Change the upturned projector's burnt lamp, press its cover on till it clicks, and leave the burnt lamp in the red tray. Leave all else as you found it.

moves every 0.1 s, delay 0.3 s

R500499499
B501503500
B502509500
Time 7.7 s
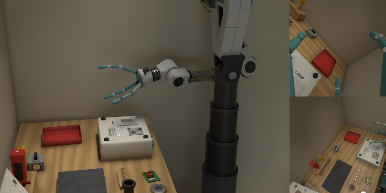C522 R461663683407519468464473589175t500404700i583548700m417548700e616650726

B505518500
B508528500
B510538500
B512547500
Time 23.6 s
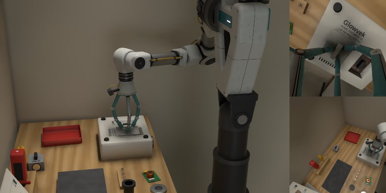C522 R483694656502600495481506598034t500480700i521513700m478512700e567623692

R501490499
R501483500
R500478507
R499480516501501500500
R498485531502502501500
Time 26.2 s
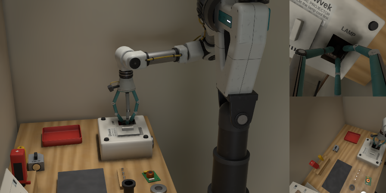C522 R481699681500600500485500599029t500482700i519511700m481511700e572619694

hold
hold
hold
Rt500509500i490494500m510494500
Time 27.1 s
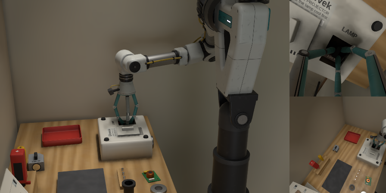C522 R481702681500600500485500599015t500487701i512508700m489508700e572620693

Rt500522491i491489496m509489497
Rt500522490i491486494m510486495
Rt500522490i491484493m510484494
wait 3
R500489500
R500479500
R500465500
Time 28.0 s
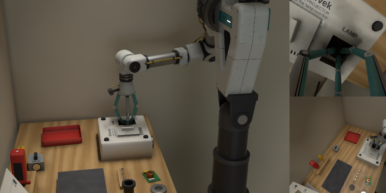C522 R481703681500600500485500599011t500488700i509507699m490507700e572620693

R500456500
R501451499
R500450499
R501455499e497487509
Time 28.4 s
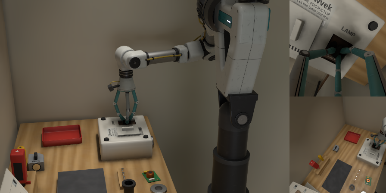C522 R481697681500600500485500599011t500488700i509507699m490507700e572619694

R501462499
R501474499
hold
hold
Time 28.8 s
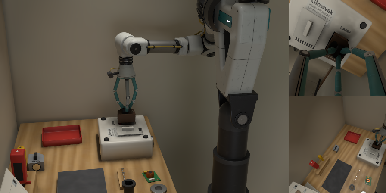C522 R481683681500600500485500599011t500488700i509507699m490507700e572616697

hold
hold
hold
R491499498500496500500
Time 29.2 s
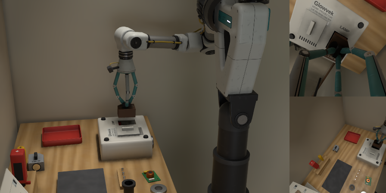C522 R481678681500600500485500599011t500488700i509507699m490507700e571614698

R480499498500493500500
R462499497500487500500
R447498498500482500500
R436498498500479500500
R431497499500477500500
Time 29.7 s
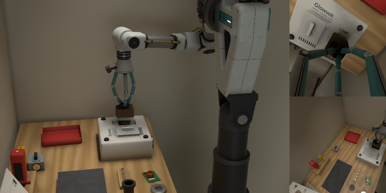C522 R478678681500600500481500598011t500488700i509507699m490507700e569613699

R430497499500476501500
R429497499500476501500
R428499498500476502500
R427502497500475502500
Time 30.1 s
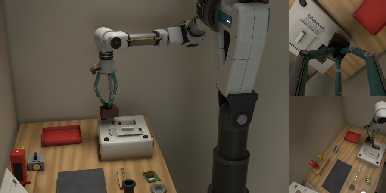C522 R459679681501600500460501592011t500488700i509507699m490507700e550607702

R430512496500476501500
R434524497501477501500
R440534496502479500500
R446539497502481500500
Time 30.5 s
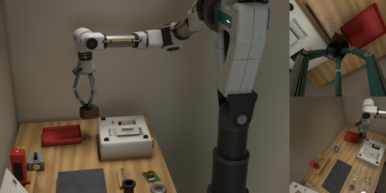C522 R437680681501600500438501578011t500488700i509507699m490507700e530609695

R456535497502485500500
R467527498502488501500
R480517498
hold
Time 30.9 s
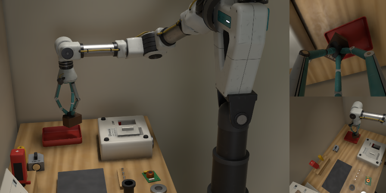C522 R416691681503600500421502561011t500488700i509507699m490507700e507614678

hold
hold
hold
hold
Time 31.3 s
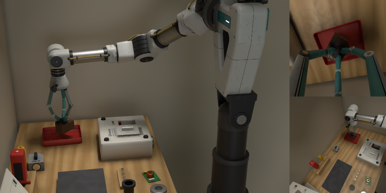C522 R411696681502600502417501556011t500488700i509507699m490507700e502614673

hold
hold
hold
R502497499
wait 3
R502505499
R502512499
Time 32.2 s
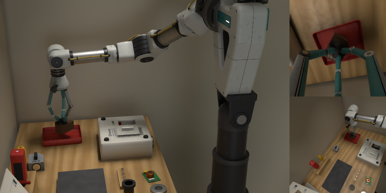C522 R411696681501600502417500556011t500488700i509507699m490507700e502614673

R502521499500500499500
R501524499
R501522499
R501517499
hold
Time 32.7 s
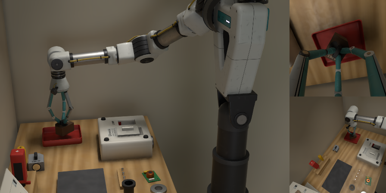C522 R411700681502600502417500556011t500488700i509507699m490507700e502615672

hold
R502500499
hold
hold
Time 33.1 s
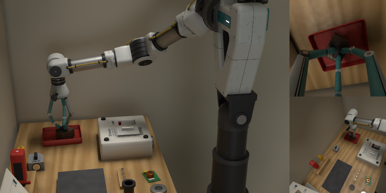C522 R411706681502600502417501556011t500488700i509507699m490507700e500617669

hold
Rt500487500i511506500m489507500
Rt500486498i515508499m485508499
Rt500486498i515509499m485509499
Rt500493500i508505500m492504500
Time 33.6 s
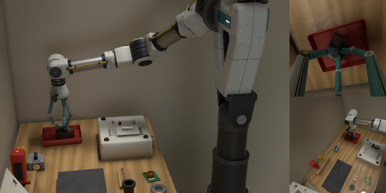C522 R411707681502600502417501556011t500488700i509507699m490507700e500617668

Rt500501501i500499501m500499500
Rt500504501i497497501m503497500
Rt500505501i496497501
Rm502498500
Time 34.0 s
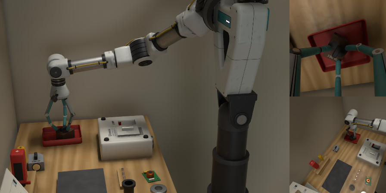C522 R411707681502600502417501556045t500473698i525516698m475516699e500617668

Rt500501500
hold
hold
R502489499
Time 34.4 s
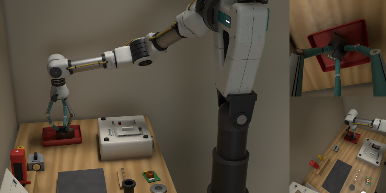C522 R411707681502600502417501556035t500478700i521513700m478513699e500617668

R502479498500499500500
R500471493500497500500
R498470485499494500500
R494477469499488500500
R489486454499483500500
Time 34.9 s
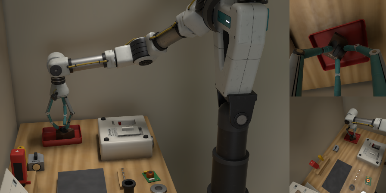C522 R411704680502600502417501556035t500478700i521512700m478512699e501617669

R486494440499477500500
R483497433499474501500
R482498429499472501500
R482498428499471501500e476498466
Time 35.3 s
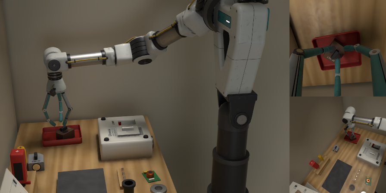C522 R408697671502600501411501545035t500478700i521512700m478512699e500616669

R482498427499471501500
R482499427499471501500
R482499430499473501500
R483498434499474501500
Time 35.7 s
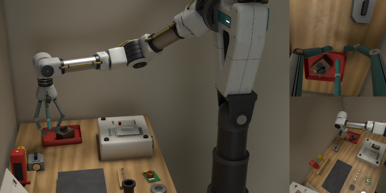C522 R402697650501600501402501517035t500478700i521512700m478512699e494617661

R487498446499479501500
R491498459500484500500
R495498475500490500500
hold
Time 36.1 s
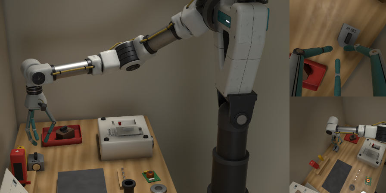C522 R396698629500600500401500489035t500478700i521512700m478512699e487616649

R500498494
hold
hold
hold
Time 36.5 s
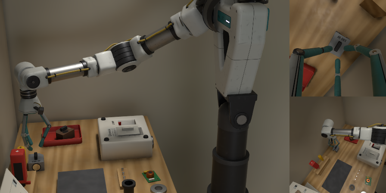C522 R393697621501600500403501477035t500478700i521512700m478512699e483614641

R502506498t500501500i498498500m502499500
R501513498500501501500t500503499i496497499m504498499
R501520498t500511497i487492496m512493497
R501521498t500501500i498499500m501500500
R501520498t500495502i504502502m497502502
